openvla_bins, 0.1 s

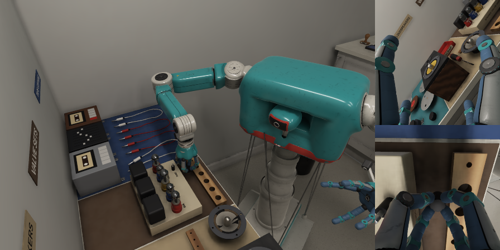R 1 172 1013, 6 80 59, 94 15 -29, 17, tips 0 -15 122, 15 0 123, 0 15 123, -15 0 123. L 415 212 669, -99 17 -3, -11 -49 87, 126, tips 0 73 123, 73 0 123, 0 -73 123, -73 0 123. Base. Camera 783, -5 -81 -59

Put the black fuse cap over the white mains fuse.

126 120 122 127 114 118 4 128 128 128 128 128 128 128 128 128 128 128 128 128 128 128 128 128 128 255 128 128 128 128 128 128 128 128 128 128 128 128 128 128 128
